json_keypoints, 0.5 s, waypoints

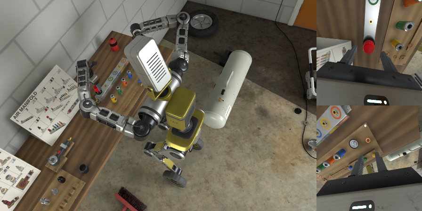R 370 -315 951, 0 0 -100, -34 -94 0, 33. L 528 30 938, 0 0 -100, -99 13 0, 70. Base. Camera -395 591 2234, 32 -40 -86, -88 -46 -12
{"right": {"points": [369.8, -315.4, 1070.9, 379.0, -290.3, 950.9, 361.1, -340.5, 950.9]}, "left": {"points": [528.1, 29.8, 1058.3, 483.9, 35.7, 938.2, 572.9, 24.3, 938.4]}, "base": [0.0, 0.0, 0.000]}

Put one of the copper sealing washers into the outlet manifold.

{"right": {"points": [369.1, -191.9, 1041.8, 378.3, -166.6, 921.9, 360.5, -216.8, 921.7]}, "left": {"points": [489.7, 132.4, 1083.5, 449.1, 114.6, 963.3, 531.6, 149.6, 963.6]}, "base": [0.2, 0.1, 0.000]}
